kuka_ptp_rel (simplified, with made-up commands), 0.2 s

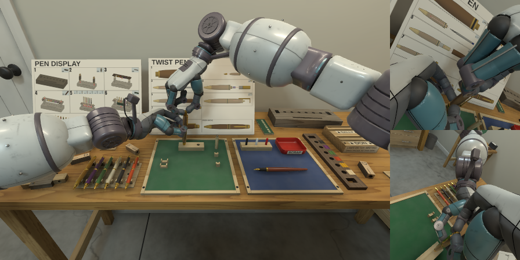R joints 128 21 -79 68 121 -88 -67, 808 35 141, 0 0 -100, -45 89 0, 0, tips 24 44 133, 27 71 136, 9 55 82. L joints 112 54 -83 111 52 -25 111, 809 31 82, 8 -90 -42, -99 -13 9, 0, tips 25 -43 133, 28 -71 136, 9 -55 79. Torso joints 275. Base. Head 0 32. Camera 269 0 419, 84 0 -53, 0 -100 0

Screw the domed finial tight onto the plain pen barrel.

R: PTP_REL {A1 -0.10, A2 0.91, A3 -0.02, A4 1.43, A5 -0.60, A6 1.97, A7 2.86}
R: GRIP(0.2)
R: SET_middle({middle_x 0.0, middle_y 0.0, middle_z -1.3})
L: PTP_REL {A1 0.00, A2 -0.03, A3 0.02, A4 0.01, A5 -0.04, A6 -0.05, A7 0.03}
L: GRIP(0.0)
